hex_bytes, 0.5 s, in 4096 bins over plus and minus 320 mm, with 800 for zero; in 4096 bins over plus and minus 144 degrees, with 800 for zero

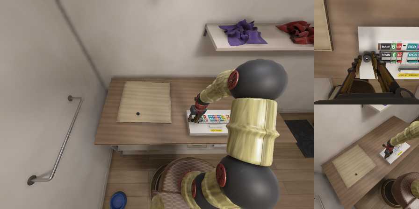R 274 852 411, 0 100 0, 100 0 5, 34. Base. Camera 1759, 0 84 54, 100 0 0

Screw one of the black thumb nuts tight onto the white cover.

7FA8057FD80180653ABE8800800800
